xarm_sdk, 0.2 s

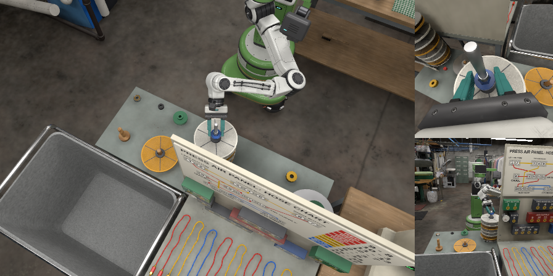R 906 55 301, 71 34 -61, 43 -90 0, 45. Base. Camera 1382 263 1548, -33 -17 -93, -44 90 -1
arm.set_servo_cartesian([905.6, 55.0, 300.9, -179.9, -52.2, 25.2])
arm.set_gripper_position(404)
base.move(0.0, 0.0, 0.0)

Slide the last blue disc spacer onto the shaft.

arm.set_servo_cartesian([905.9, 55.0, 275.5, -179.9, -52.2, 25.1])
arm.set_gripper_position(313)
base.move(-0.1, 0.0, 0.0)
